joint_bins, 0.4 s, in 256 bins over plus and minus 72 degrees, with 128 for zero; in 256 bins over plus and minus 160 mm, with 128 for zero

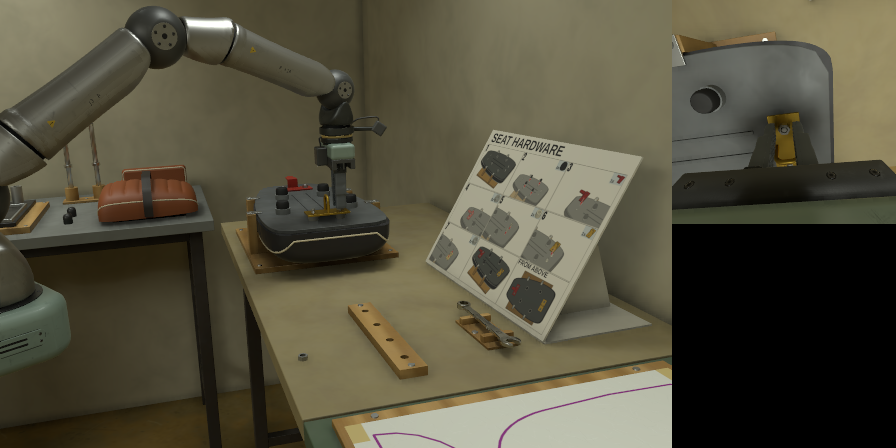R joints 13 49 -1 64 1 67 21, 678 -157 135, 0 0 -100, -57 -82 0, 20. Torso joints 509. Base. Camera -273 -1050 418, 70 67 -25, 68 -73 -4

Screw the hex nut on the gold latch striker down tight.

138 129 147 128 113 129 54 46 128 128 128 128
